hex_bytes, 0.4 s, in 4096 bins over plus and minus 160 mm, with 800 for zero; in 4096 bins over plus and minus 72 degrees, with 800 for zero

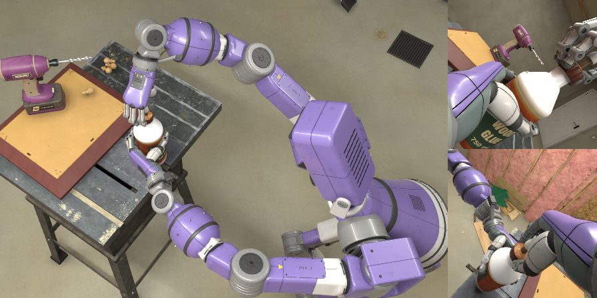R -176 1203 781, 1 100 -6, -38 -5 -93, 28, tips 16 26 124, 21 70 126, 4 68 125, -12 64 122. L -175 1306 791, 22 0 98, 98 0 -22, 68, tips 16 -3 125, 21 -85 125, 4 -85 125, -13 -86 122. Camera 2325, 2 87 49, 100 -2 0

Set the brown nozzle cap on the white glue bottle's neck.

7F880483B800800800DCE80080C8008008008008008008008008008007F67FB7FB8008008007427EB7FF8018008008008008008008048117FD
